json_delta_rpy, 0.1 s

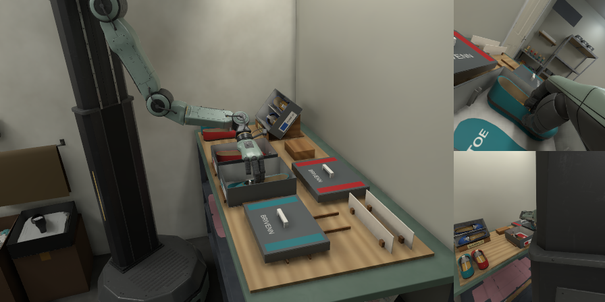R 598 192 68, 24 -18 -95, 75 -59 30, 0, tips 20 46 148, 30 66 150, 9 63 150, -13 52 67. Base. Camera 1367 -787 767, -62 66 -41, 75 66 -7

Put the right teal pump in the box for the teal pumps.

{"arm": {"position": {"x": -0.2, "y": -0.2, "z": -3.5}}}
